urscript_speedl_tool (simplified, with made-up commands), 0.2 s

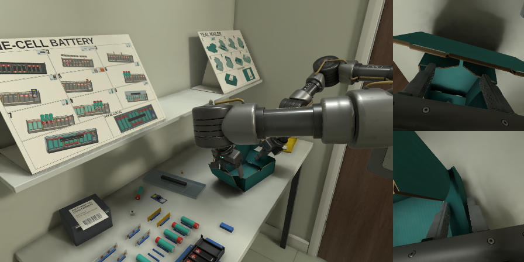R 292 556 1000, -40 84 37, 78 10 62, 30. L 146 540 857, 32 91 29, -70 2 72, 76. Base. Camera 613, 0 39 92, 100 0 0

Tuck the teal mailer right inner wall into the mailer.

right: speedl(in_tool([-0.001, -0.004, 0.003, -0.01, 0.03, 0.00]), a=5)
right: rq_move(186)
left: speedl(in_tool([0.000, 0.000, 0.000, 0.00, 0.00, 0.00]), a=5)
left: rq_move(77)
set_base([0.000, 0.000, 0.00])
